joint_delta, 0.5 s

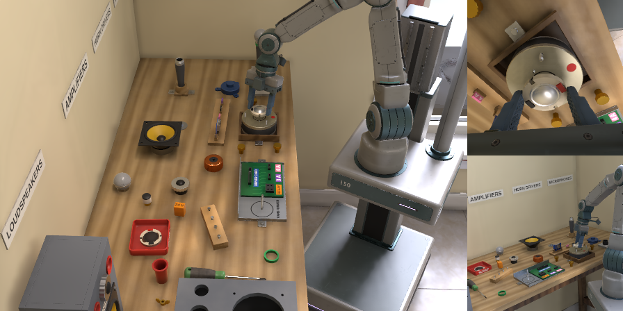R joints 140 21 61 121 -7 46 -74, 132 -399 86, 24 -1 -97, 3 100 0, 57. Torso joints 395. Base. Camera 1470 294 1153, -66 -39 -64, -51 86 0

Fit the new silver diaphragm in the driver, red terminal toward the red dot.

R474520476514479469515497 B500500500
